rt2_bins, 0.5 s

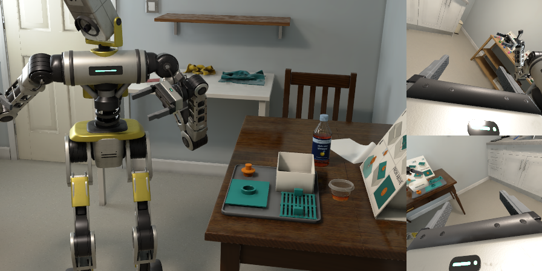R 269 -368 282, 78 58 -26, 61 -79 5, 110. L 307 109 278, 27 -93 -24, -86 -35 38, 110. Base. Camera 1964 -58 736, -92 21 -32, 21 98 1

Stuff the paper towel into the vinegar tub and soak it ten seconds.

0 128 129 128 128 128 128 0 128 128 128 128 128 128 0 171 131 159
